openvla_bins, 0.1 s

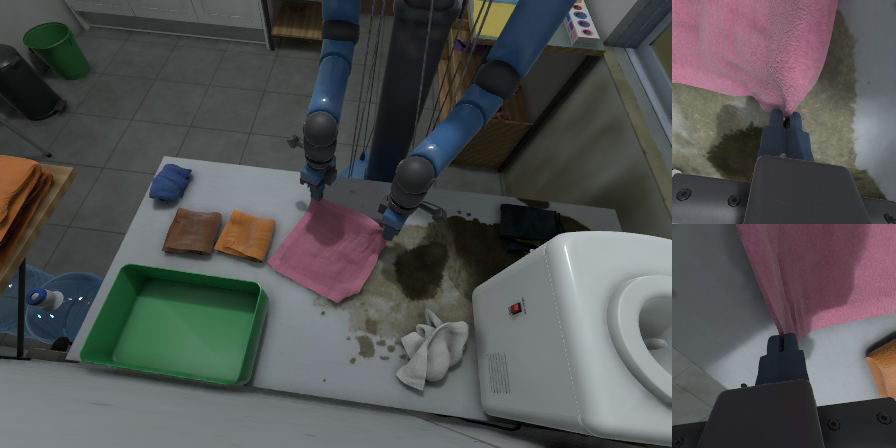R -53 -83 857, -9 55 83, -51 69 -51, 3. L 139 25 809, -9 55 83, 51 -69 51, 4. Base. Camera 1540, 2 -46 -89

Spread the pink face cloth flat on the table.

123 130 114 123 124 125 0 125 127 116 124 124 126 0 128 128 128
